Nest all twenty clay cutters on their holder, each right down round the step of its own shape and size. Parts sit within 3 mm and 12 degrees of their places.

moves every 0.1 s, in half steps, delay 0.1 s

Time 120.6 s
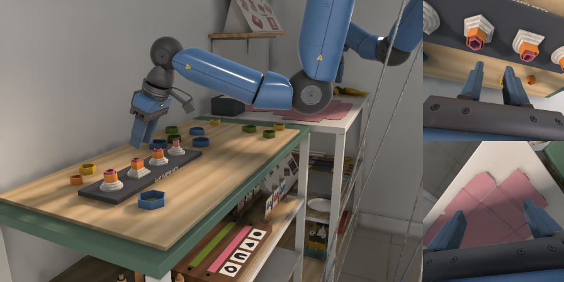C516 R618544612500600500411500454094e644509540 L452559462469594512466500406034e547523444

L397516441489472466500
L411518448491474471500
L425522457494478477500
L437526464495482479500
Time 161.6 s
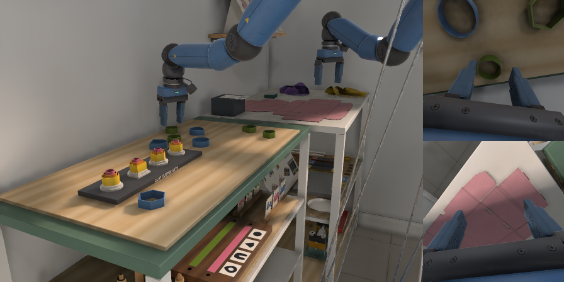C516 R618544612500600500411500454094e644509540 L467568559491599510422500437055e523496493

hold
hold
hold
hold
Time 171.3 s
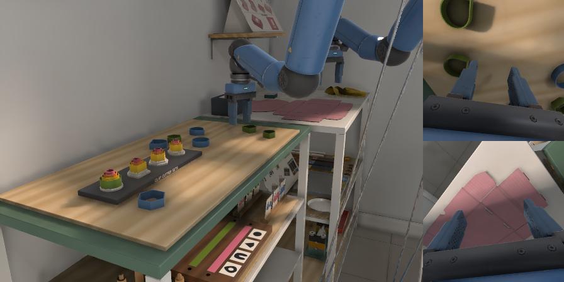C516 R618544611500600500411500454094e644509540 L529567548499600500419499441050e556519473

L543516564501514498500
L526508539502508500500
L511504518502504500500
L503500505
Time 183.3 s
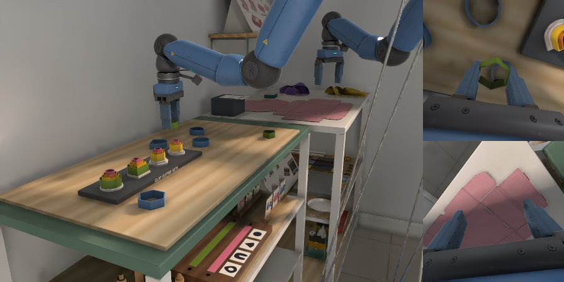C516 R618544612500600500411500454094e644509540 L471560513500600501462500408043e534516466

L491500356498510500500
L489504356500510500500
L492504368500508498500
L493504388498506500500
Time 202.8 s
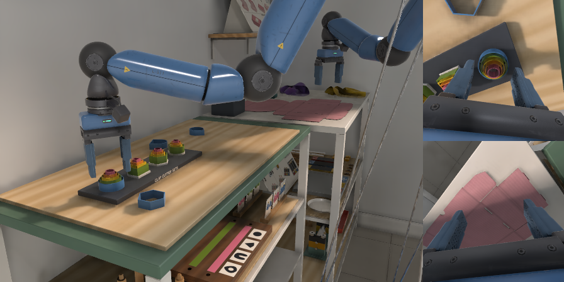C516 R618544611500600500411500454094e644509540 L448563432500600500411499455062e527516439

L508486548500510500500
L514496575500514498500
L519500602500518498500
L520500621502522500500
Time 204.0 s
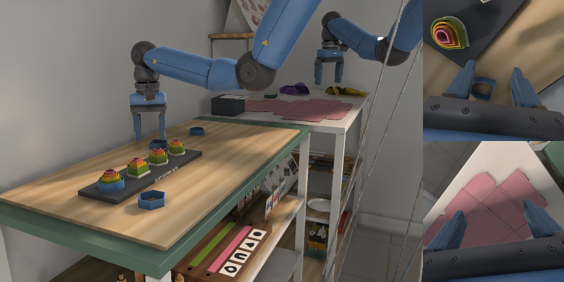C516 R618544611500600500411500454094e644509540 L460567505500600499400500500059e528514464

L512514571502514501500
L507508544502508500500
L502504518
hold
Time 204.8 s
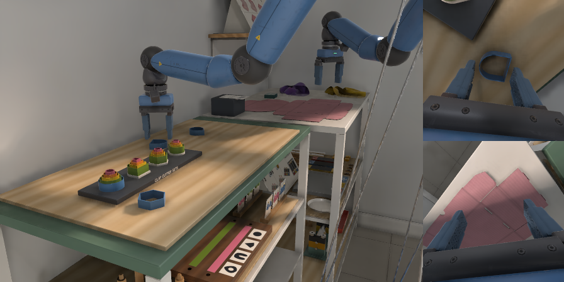C516 R618544611500600500411500454094e644509540 L462569516500600500400500507059e527512470

L500518500
L500524498
L500522498
L500514500500500500488
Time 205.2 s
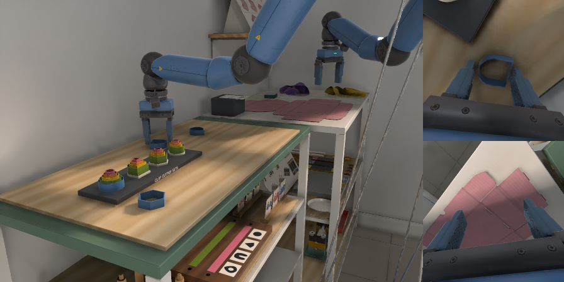C516 R618544611500600500411500454094e644509540 L462574516500600500400500507059e527512470

L500506500
L500502500
hold
hold
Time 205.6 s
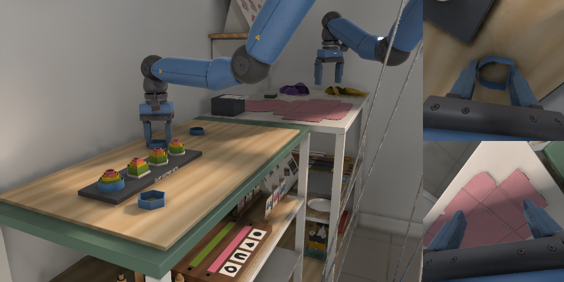C516 R618544611500600500411500454094e644509540 L462575516500600500400500507050e527511470

hold
hold
L500500500500500500496
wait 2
L500490500500500500505
L501474498
L500454492500492500500
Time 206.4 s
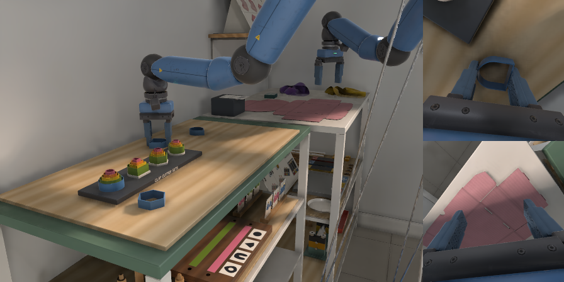C516 R618544611500600500411500454094e644509540 L462573516500600500400500507049e527512469

L500440484500482500500
L499442469500464500500
L497454455498446500500
L496474443498432499500
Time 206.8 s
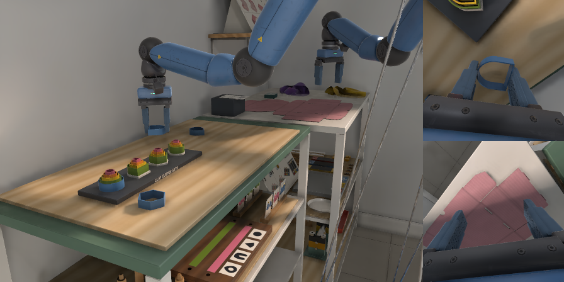C516 R618544611500600500411500454094e644509540 L461561509499600500402500481049e528513466

L497490437500424498500
L496498435500422500500
L496500435500422500500
L496500435500422500500
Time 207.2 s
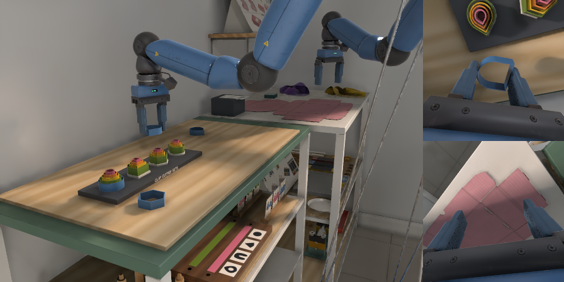C516 R618544611500600500411500454094e644509540 L461560497500600500424500435049e530515461

L496500435500422500500
L496500435500422500500
L496500435498420500500
L496500435498420500500
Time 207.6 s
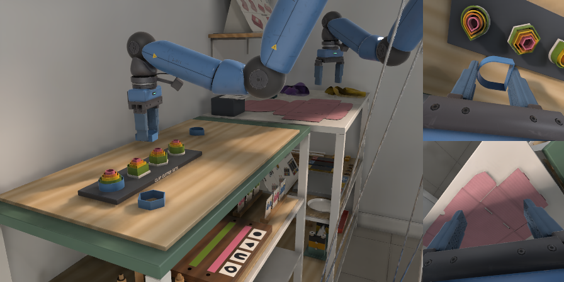C516 R618544611500600500411500454094e644509540 L460560481500600500482500402049e533518454

L496500435500422500500
L496500435500422500500
L497500437500422500500
L495502437500422500500
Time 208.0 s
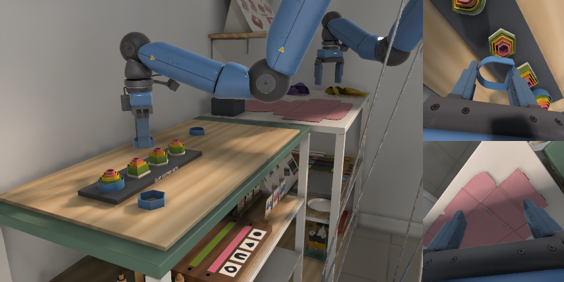C516 R618544611500600500411500454094e644509540 L459560467500600500541500409049e535519449

L495502437500422500500
L496502441500430500500
L498502449500440500500
L500502465498456500500
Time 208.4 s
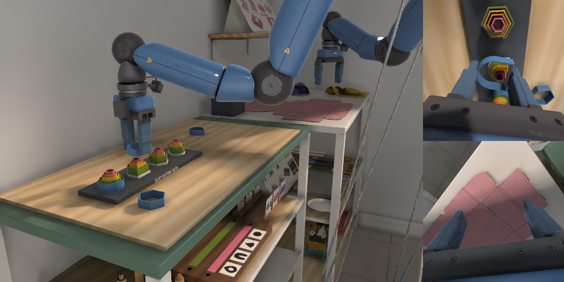C516 R618544611500600500411500454094e644509540 L458560454500600501582500442049e535520445

L499502480498474500500
L500500490500488500500
hold
hold
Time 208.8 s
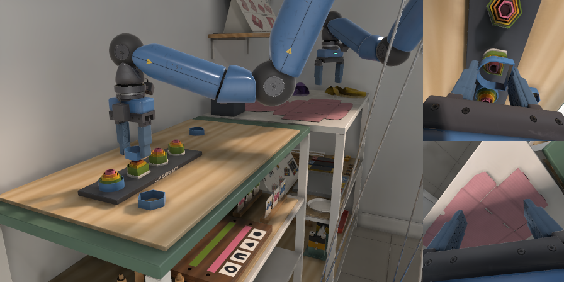C516 R618544611500600500411500454094e644509540 L458561451500600500589500453049e536520444

hold
L500504500
L500510500
L500522500
L500532500
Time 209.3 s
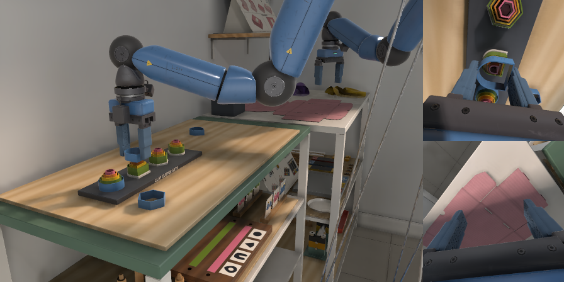C516 R618544611500600500411500454094e644509540 L458563451500600500588500453049e536520444

L500534500
L500532500
L500524500
L500516500
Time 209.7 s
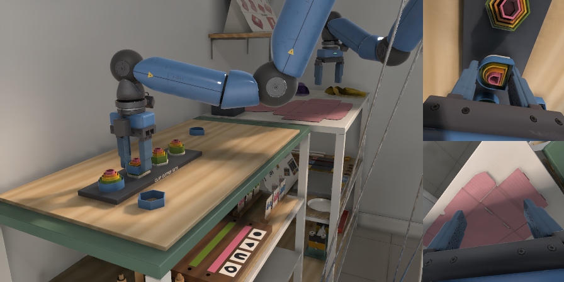C516 R618544611500600500411500454094e644509540 L458570451500600500588500453049e537520444

L502510500
L502506500500500500510
L500502500500500500509
hold
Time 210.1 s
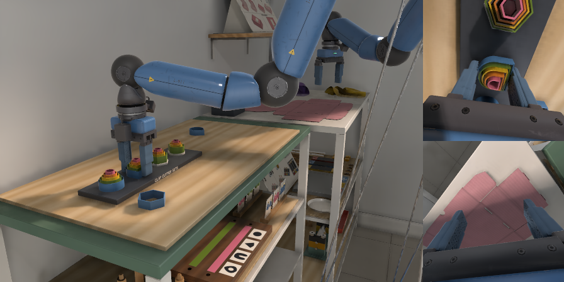C516 R618544611500600500411500454094e644509540 L458572451500600500588500453049e537521444

hold
L500500500
hold
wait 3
L500490500
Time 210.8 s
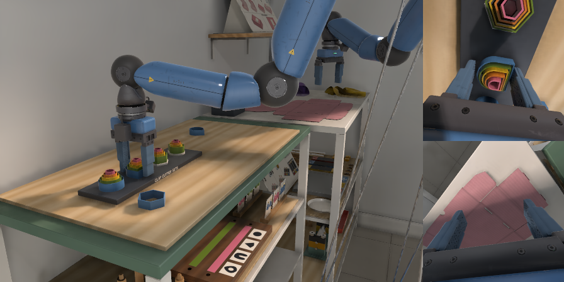C516 R618544611500600500411500454094e644509540 L458572451500600500588500453058e537521444

L500478500
L500462498
L501452498
L502458493500502500500
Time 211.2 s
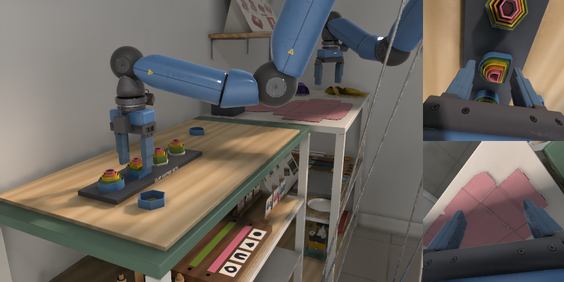C516 R618544611500600500411500454094e644509540 L458565451500600500588500453058e536520444

L506472484500508500503
L515486461500516500500
L526498438500526498500
L536508415500536498500
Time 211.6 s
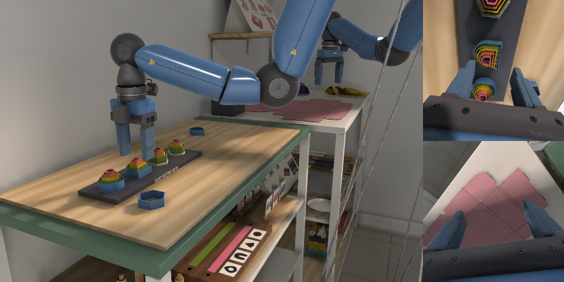C516 R618544612500600500411500454094e644509540 L461561443500600500582500443059e539521442

L541514401500542500500
L540520405500542500500
L535526417498536500500
L524528440498526500500
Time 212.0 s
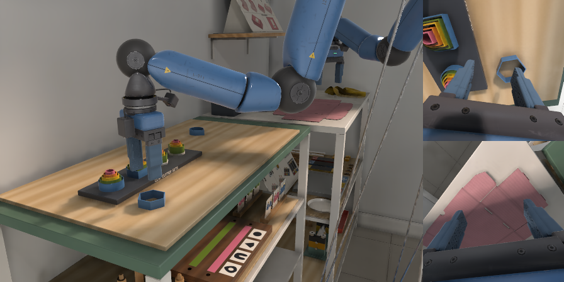C516 R618543611500600500411500454094e644509540 L470565423500600500561500421061e546523438

L516524465500516498500
L506516484
L501510496498502500500
hold
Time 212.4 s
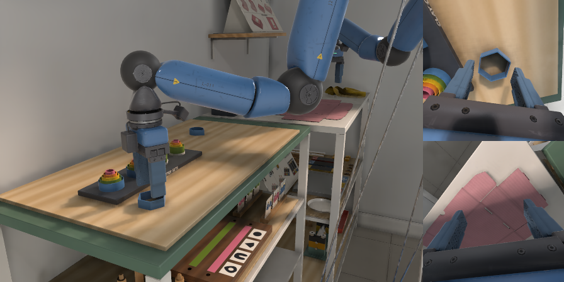C516 R618544611500600500411500454094e644509540 L472569418500600500555500416061e548523437

hold
hold
L502504500
L501510498
L500520498
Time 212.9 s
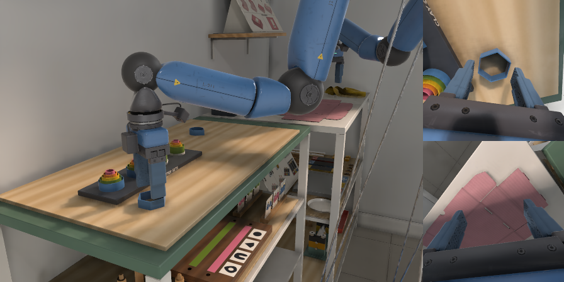C516 R618544611500600500411500454094e644509540 L472570418500600500555500416061e548524437

L500524500
L500522500
L502514500500500500487
L502508500
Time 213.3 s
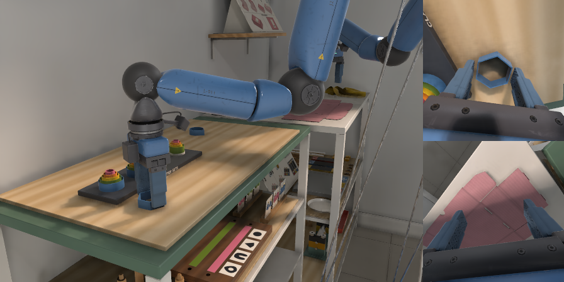C516 R618544611500600500411500454094e644509540 L472575418500600500555500417061e549524437

L500504500
hold
hold
hold
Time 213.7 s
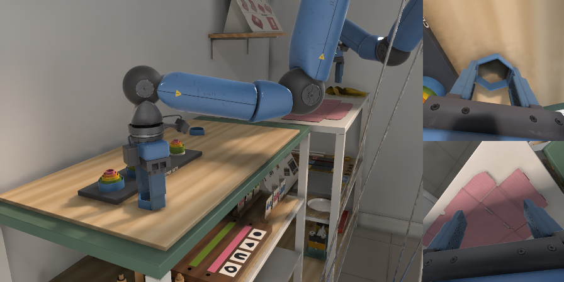C516 R618544611500600500411500454094e644509540 L472575418500600500555500417051e549524437

L500500500500500500496
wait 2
L500490500500500500505
L500476502
L500454508
L499438519
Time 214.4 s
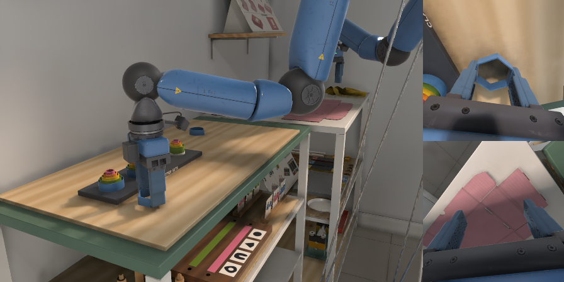C516 R618544611500600500411500454094e644509540 L472573418500600500555500416051e549524437

L497442544
L495456569
L493474597502502500500
L490490616
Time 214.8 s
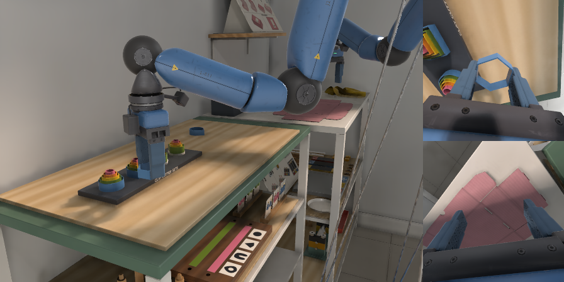C516 R618543611500600500411500454094e644509540 L471560430500600499555499416051e547523440

L490500624
L491504622500502500500
L493504611
L493504597
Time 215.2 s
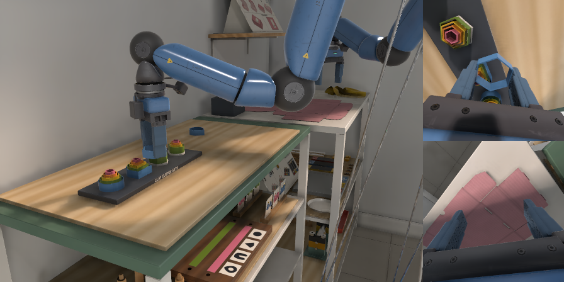C516 R618544611500600500411500454094e644509540 L469560457500600499554499416051e544523446

L495502569
L498502542502502500500
L499500519
hold
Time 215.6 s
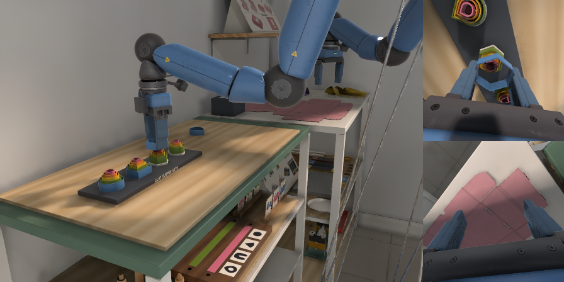C516 R618544612500600500411500454094e644509540 L468561470500600499553499415051e542522449

hold
hold
hold
L500504500
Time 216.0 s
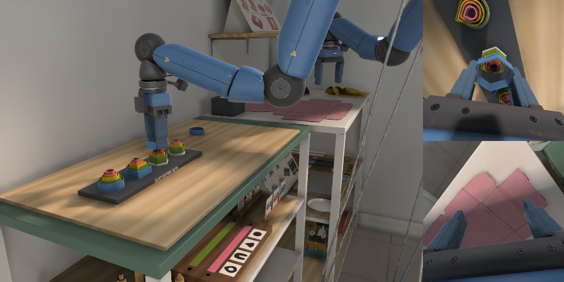C516 R618544611500600500411500454094e644509540 L468561470500600500553500415051e542522449

L500510498500498500500
L500522498
L500534500
L500536500
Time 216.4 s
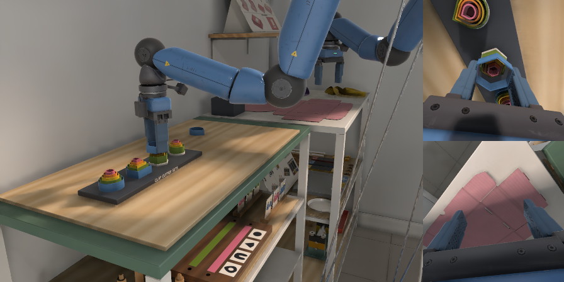C516 R618544611500600500411500454094e644509540 L468566470501600500554499416051e543522449

L500530500
L500522500
L500516500
L500510500
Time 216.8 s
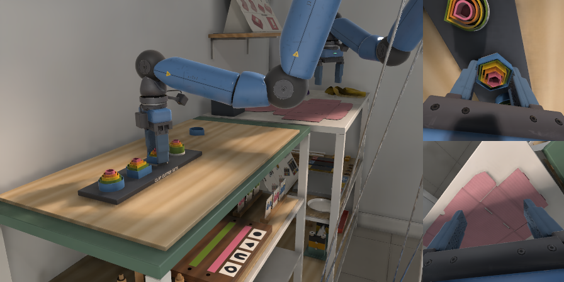C516 R618544611500600500411500454094e644509540 L468571470500600500554499416051e544522448

L500506500500500502510
L500504500500500502509
L500502500500500500500
hold
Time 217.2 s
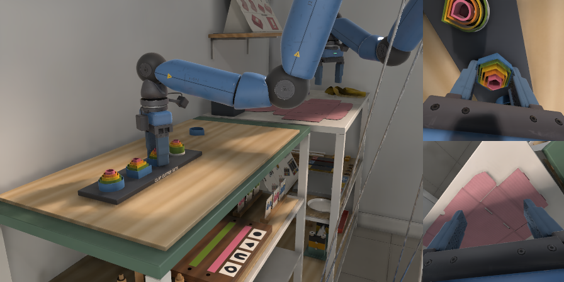C516 R618544611500600500411500454094e644509540 L468572470500600500554500416060e544522448

hold
hold
hold
hold
hold
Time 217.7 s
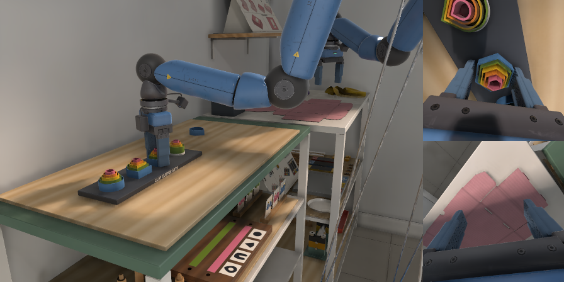C516 R618544611500600500411500454094e644509540 L468572470500600500554500416060e544522448

L502490500
L502478500
L500462500
L500452500
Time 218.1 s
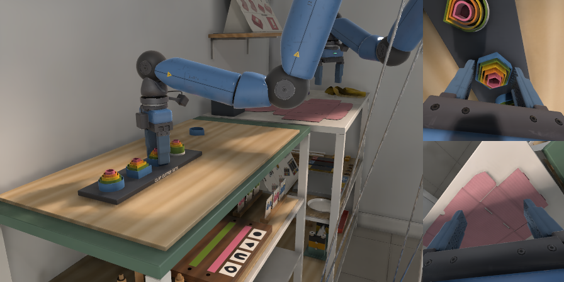C516 R618544611500600500411500454094e644509540 L468570470500600500554500416060e544522448

L502458508500502500500
L505470519500504500500
L511484545500510500500
L518496574500516500500
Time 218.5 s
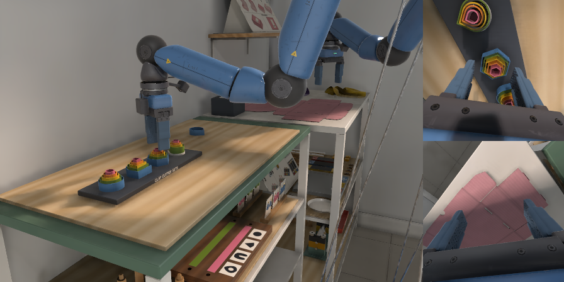C516 R618544611500600500411500454094e644509540 L468561472500600500552500415060e543522449

L526500603500522498500
L530500620500526498500
L534500628500528500500
L534502630502528500500
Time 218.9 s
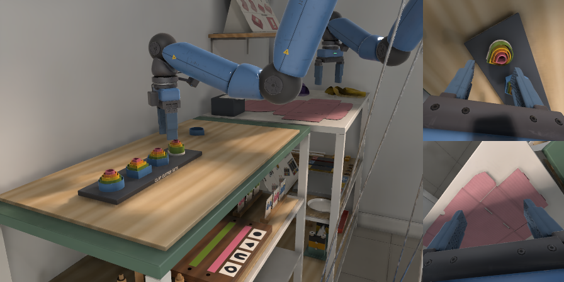C516 R618544611500600500411500454094e644509540 L474561497500600499536499407060e541520458

L532506630502528500500
L532512630502528500500
L535522631502528500500
L534526630502528500500
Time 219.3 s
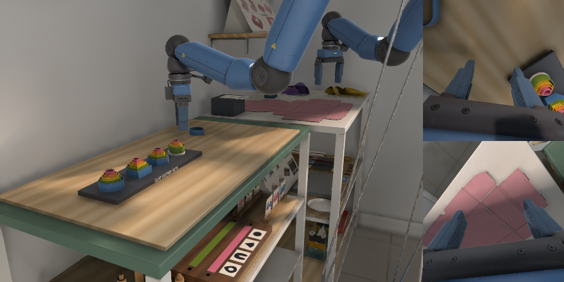C516 R618543611500600500411500454094e644509540 L482563525500600499515499401060e537515472

L529526616502526501500
L525522601502522501500
L518516572502514500500
L509508543502508500500
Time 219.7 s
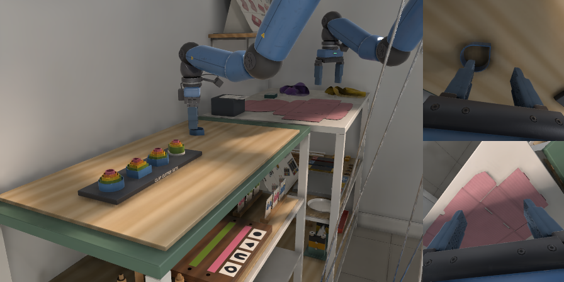C516 R618544612500600500411500454094e644509540 L488568549500600499497499400060e535507486

L502504518502504500500
L501500504
hold
hold
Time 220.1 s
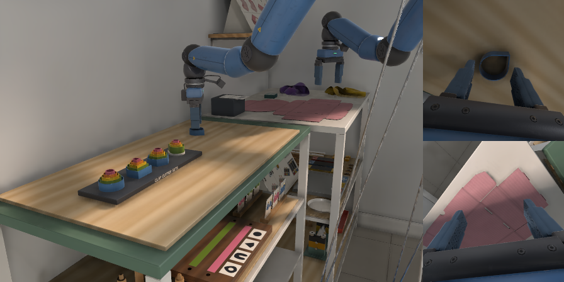C516 R618544611500600500411500454094e644509540 L489569553500600500495500400060e535506488

L500504500
L498510500
L498518499
L500524498500502500500
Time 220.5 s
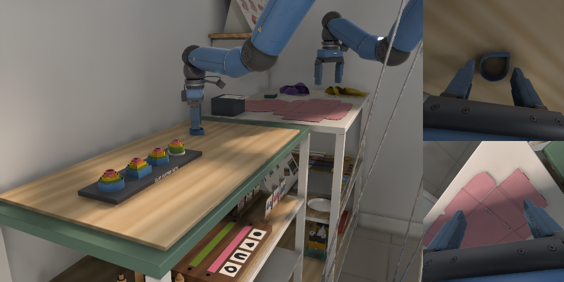C516 R618544611500600500411500454094e644509540 L489571553500600500495500400060e534506488

L501522498
L502514500500500500486
L500508500
L500504500
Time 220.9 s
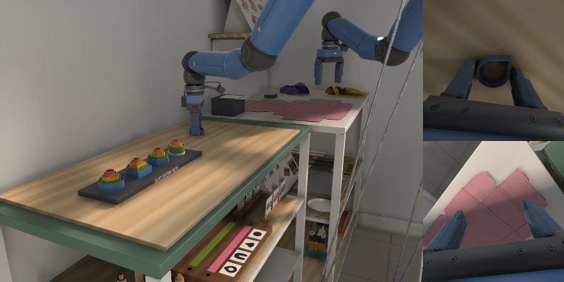C516 R618544611500600500411500454094e644509540 L489575553500600500494500400060e534506488

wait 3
L500500500500500500495
hold
hold
L500488500
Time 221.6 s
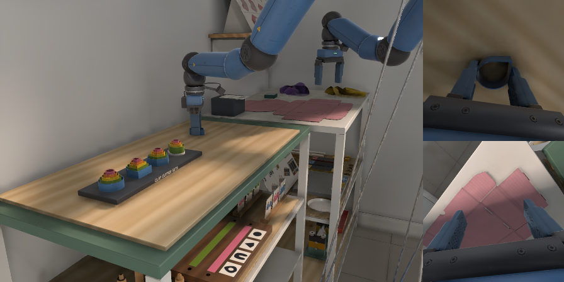C516 R618544611500600500411500454094e644509540 L489575553500600500494500400050e534506488

L500474498500502500500
L500454492500510500500
L498440484500520500500
L494442468500538500500
